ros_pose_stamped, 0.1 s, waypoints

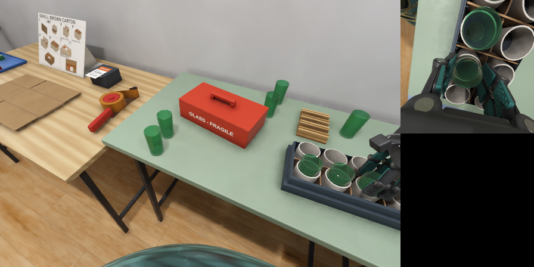R 472 -318 99, 0 0 -100, 99 -13 0, 49. Base. Camera 129 21 497, 69 19 -70, 26 -96 0
pose: {position: {x: 0.4720, y: -0.3183, z: 0.0989}, orientation: {x: 0.752, y: 0.660, z: 0.003, w: 0.000}}
gripper: {position: 0.0491}
base: {forward: 0.0000, left: 0.0000, turn_left: 0.000}

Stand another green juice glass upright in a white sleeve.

pose: {position: {x: 0.4723, y: -0.3186, z: 0.0982}, orientation: {x: 0.754, y: 0.657, z: 0.002, w: -0.001}}
gripper: {position: 0.0563}
base: {forward: 0.0004, left: 0.0000, turn_left: 0.000}
